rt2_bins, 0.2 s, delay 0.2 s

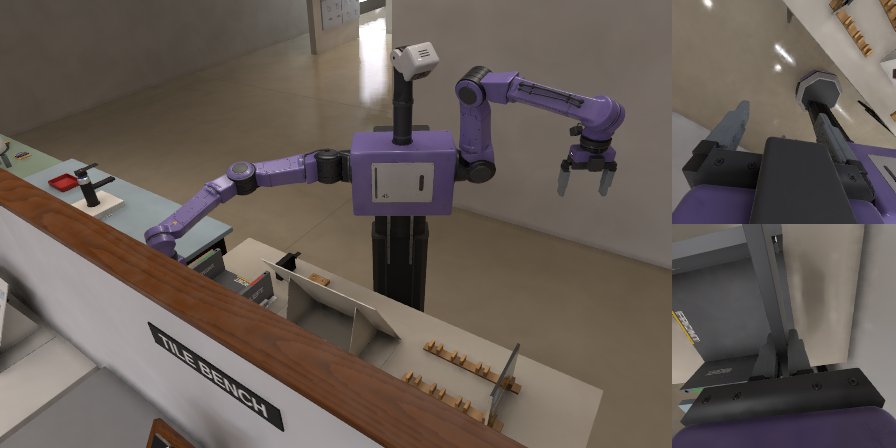R 416 -719 170, 1 0 -100, 87 -50 1, 16. L 346 465 499, 0 0 -100, 0 -100 0, 94. Base. Camera 1467 -40 1157, -82 -12 -56, -10 99 -6

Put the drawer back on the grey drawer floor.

0 128 127 119 128 128 128 255 128 128 128 128 128 128 0 128 128 128
